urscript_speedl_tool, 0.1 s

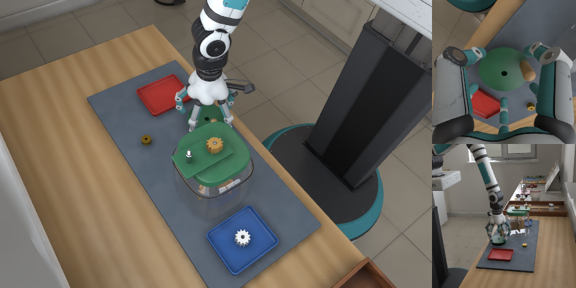R 16 704 565, 0 100 0, -89 0 -45, 111, tips 0 -62 147, 62 -20 147, 38 52 147, -38 53 147, -62 -20 147. Base. Camera 766, 5 83 55, 100 -6 0

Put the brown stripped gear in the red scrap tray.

speedl(in_tool([0.009, -0.001, -0.110, 0.00, 0.00, 0.00]), a=5)
rq_move(102)
set_thumb([0.000, 0.000, 0.000])
set_index([-0.027, 0.009, 0.000])
set_middle([-0.018, -0.026, 0.000])
set_ring([0.027, -0.024, 0.000])
set_little([0.027, 0.019, 0.000])
set_base([0.000, 0.000, 0.00])
